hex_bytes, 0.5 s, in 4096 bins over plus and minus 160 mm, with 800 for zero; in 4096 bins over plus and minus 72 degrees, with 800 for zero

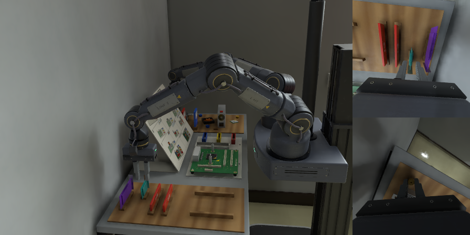R -27 651 1859, 0 100 0, 92 0 40, 17. L -151 596 1023, 0 100 1, -98 0 19, 24. Base. Camera 679, -2 35 94, 100 5 0

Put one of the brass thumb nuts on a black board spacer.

66E7EF41B7FD801793E53800800800800800800C93800800800
